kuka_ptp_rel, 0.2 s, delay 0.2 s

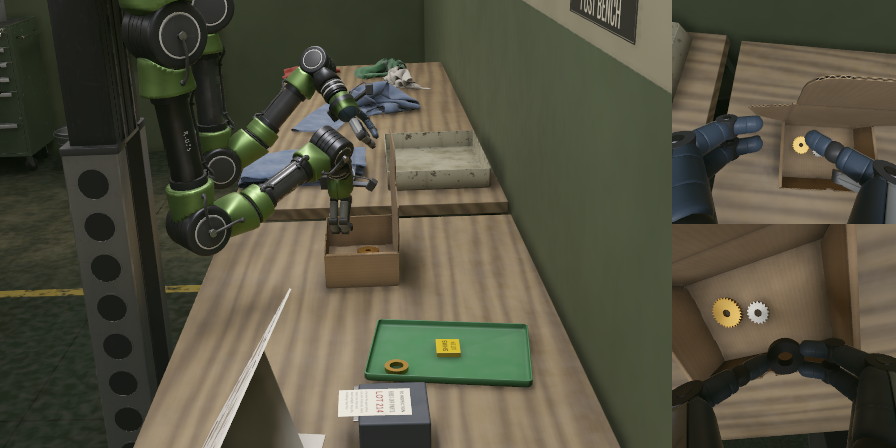R joints -39 -2 113 27 -77 140, 380 87 108, 3 6 -100, -17 -98 -6, 27, tips 0 -22 128, 12 23 130, -12 21 130. L joints 21 -7 141 52 -109 84, 457 250 265, 58 1 -82, -1 -100 -2, 40, tips 0 29 129, 12 -28 130, -12 -28 131. Torso joints 651. Base. Camera 424 -1780 819, -3 94 -35, 100 2 -5

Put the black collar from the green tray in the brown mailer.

R: PTP_REL {A1 -0.71, A2 0.49, A3 -7.21, A4 0.80, A5 5.32, A6 -3.29}
R: GRIP(11.8)
L: GRIP(40.7)
